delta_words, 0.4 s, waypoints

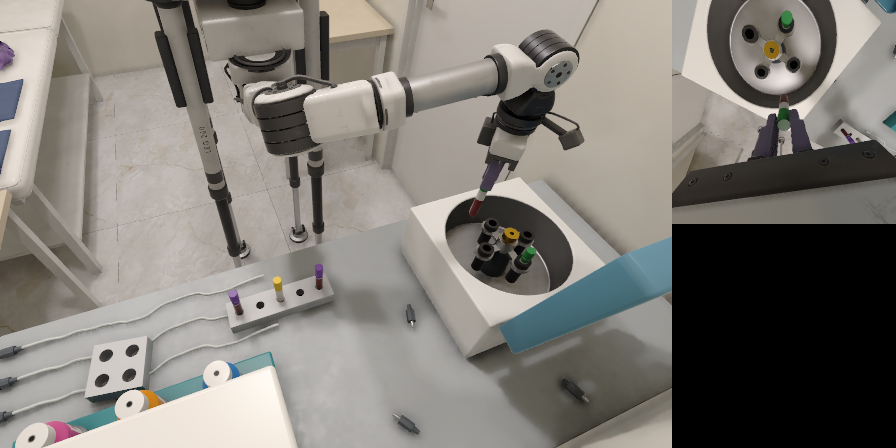R 295 475 504, 0 100 0, -40 0 -92, 17. Base. Camera 775, 2 77 64, 100 -3 0

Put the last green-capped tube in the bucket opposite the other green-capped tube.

R right 60 down 28 away 16 tipright 1 close 6 B500500500
